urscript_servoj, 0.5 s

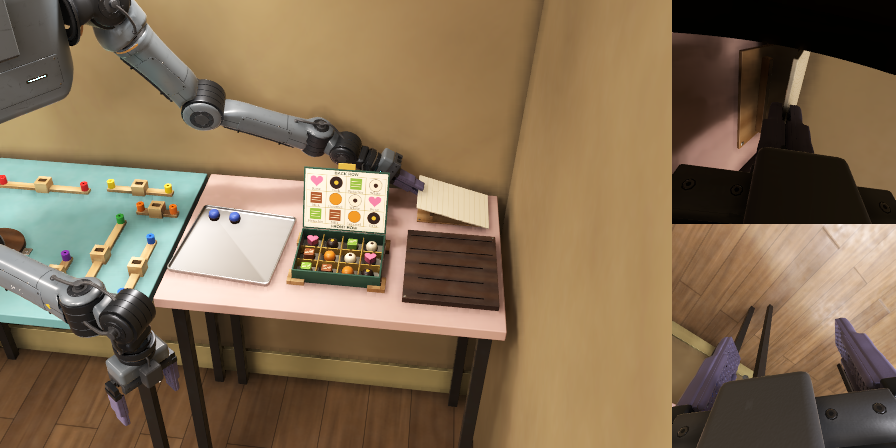R joints 29 -8 -12 66 -9 -96 23, 575 -96 81, 0 0 -100, 0 -100 0, 94. L joints 9 28 38 48 -16 -8 102, 493 770 56, 74 50 -45, 37 26 89, 6. Torso joints 543. Base. Camera 1386 -464 1131, -54 57 -62, 72 69 0
servoj([0.4999, -0.1328, -0.2036, 1.1526, -0.1634, -1.6699, 0.4047]) # right
rq_move(0) # right
servoj([0.1592, 0.4878, 0.6714, 0.8432, -0.2727, -0.1325, 1.7757]) # left
rq_move(240) # left
set_torso([0.543])
set_base([0.000, 0.000, 0.0000])

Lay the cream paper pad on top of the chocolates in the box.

servoj([0.4997, -0.1327, -0.2037, 1.1538, -0.1635, -1.6706, 0.4048]) # right
servoj([0.0458, 0.4685, 0.7493, 1.2763, -0.3471, -0.4157, 1.9157]) # left
rq_move(243) # left
